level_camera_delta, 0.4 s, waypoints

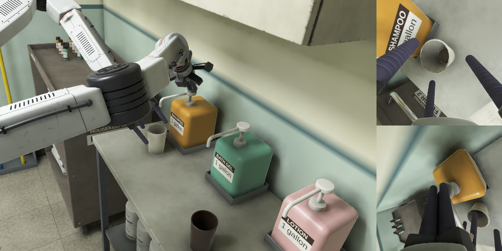R 63 460 1066, 35 73 59, 73 18 -66, 8. L -80 618 989, 54 83 13, -19 28 -94, 109. Camera 716, 5 51 86, 99 -10 0

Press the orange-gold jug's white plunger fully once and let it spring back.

R499450482498500500517 L501500501
